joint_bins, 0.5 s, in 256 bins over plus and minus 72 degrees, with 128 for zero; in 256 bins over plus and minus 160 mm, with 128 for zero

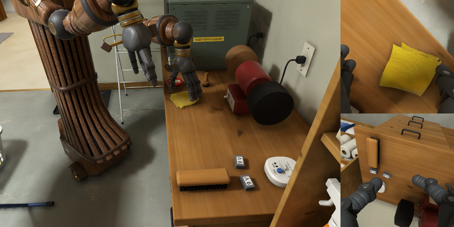R joints 60 -3 60 0 -100 -148, 787 -200 269, 34 4 -94, -82 50 -28, 44, tips 0 -31 145, 23 102 129, 0 30 147, -23 103 129. L joints 43 -15 58 -5 -94 2, 691 61 69, 11 -13 -99, -99 10 -13, 121, tips 0 69 147, 23 -75 146, 0 -70 148, -23 -75 146. Torso joints 784. Camera 1242 -628 600, -54 60 -59, 75 66 -1

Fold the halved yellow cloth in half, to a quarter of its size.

128 128 128 128 128 128 153 128 111 131 128 118 135 128 145 130 128 118 135 128 128 128 128 128 128 254 128 128 128 128 128 128 128 128 128 128 128 128 128
